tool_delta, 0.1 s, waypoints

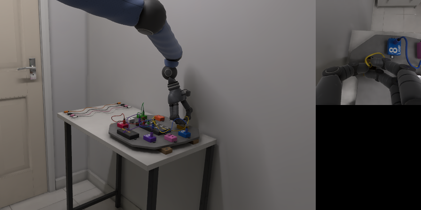R 162 452 1326, 35 92 -17, -68 12 -72, 0, tips 0 -10 157, 15 14 161, -15 1 156. Base. Camera 1335, 2 27 96, 100 -6 0

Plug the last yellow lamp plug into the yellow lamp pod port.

R497501507500500500500t500517489i500481490m500493495 B500500500
